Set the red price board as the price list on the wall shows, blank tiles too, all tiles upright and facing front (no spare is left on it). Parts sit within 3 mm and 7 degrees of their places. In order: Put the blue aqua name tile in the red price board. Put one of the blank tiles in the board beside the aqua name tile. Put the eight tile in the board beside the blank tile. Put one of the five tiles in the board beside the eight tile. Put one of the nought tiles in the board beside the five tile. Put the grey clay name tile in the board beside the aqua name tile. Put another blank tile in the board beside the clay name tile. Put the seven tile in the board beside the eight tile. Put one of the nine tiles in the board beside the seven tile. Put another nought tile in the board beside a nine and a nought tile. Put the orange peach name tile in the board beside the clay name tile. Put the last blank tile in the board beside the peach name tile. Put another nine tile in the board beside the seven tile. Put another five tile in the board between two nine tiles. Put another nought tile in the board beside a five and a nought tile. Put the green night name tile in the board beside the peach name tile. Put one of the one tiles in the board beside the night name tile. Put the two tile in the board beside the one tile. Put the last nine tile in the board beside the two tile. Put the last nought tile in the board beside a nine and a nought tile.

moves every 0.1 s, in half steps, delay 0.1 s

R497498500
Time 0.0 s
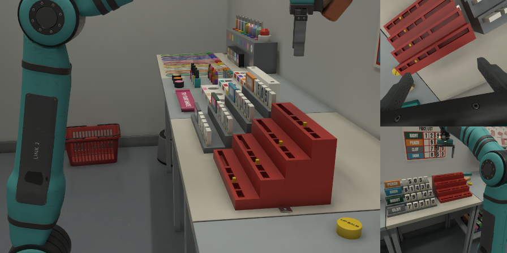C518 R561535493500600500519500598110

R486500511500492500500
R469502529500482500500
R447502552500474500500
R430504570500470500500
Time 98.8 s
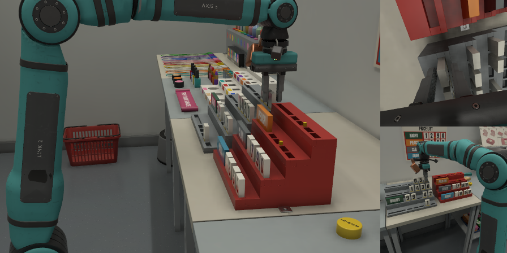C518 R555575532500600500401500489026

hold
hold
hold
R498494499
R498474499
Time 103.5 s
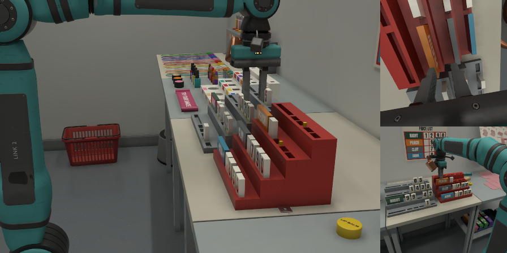C518 R538567509500600499401500489026

R459528626
R460530625
R460530625
R461530621
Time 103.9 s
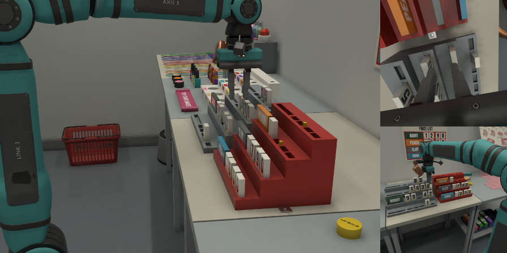C518 R531572532500600499401500489026

R463530615
R469530598
R475530575
R482524547
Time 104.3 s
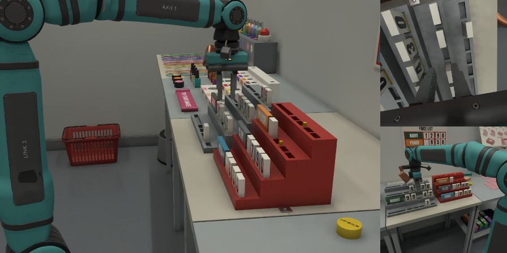C518 R525578553500600499401500489026

R489514522
R495504506
hold
hold
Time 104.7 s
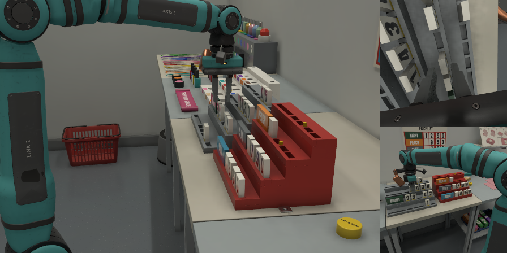C518 R523581559500600499401500489026

R498522499
R498546499
R498552499
R498538499
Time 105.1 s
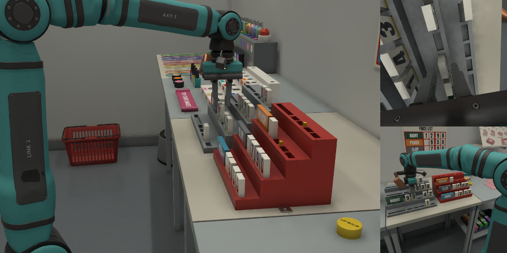C518 R523587559500600500401500489026

R497518500
R496506499
hold
R497496497501500498474
